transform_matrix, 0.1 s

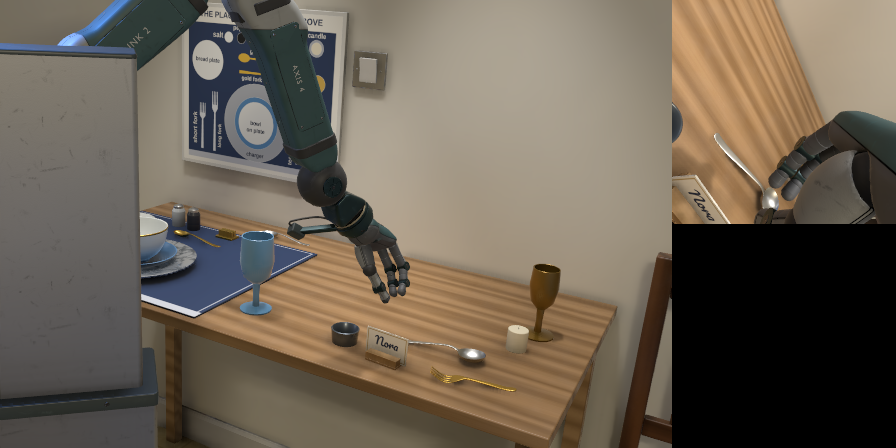R 175 -527 126, -32 -27 -91, 65 -76 0, 20, tips 15 30 124, 21 64 125, 4 64 125. Base. Camera -879 -100 583, 91 -28 -29, -28 -96 6
matrix: 0.690 0.648 -0.323 0.175 0.589 -0.762 -0.270 -0.527 -0.421 -0.004 -0.907 0.126; gripper: 0.020; thumb: 0.015 0.030 0.124; index: 0.021 0.064 0.125; middle: 0.004 0.064 0.125
base: 0.000 0.000 0.000

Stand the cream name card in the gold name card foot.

matrix: 0.690 0.649 -0.321 0.176 0.590 -0.761 -0.270 -0.527 -0.420 -0.003 -0.908 0.125; thumb: 0.015 0.029 0.124
base: 0.000 0.000 -0.001
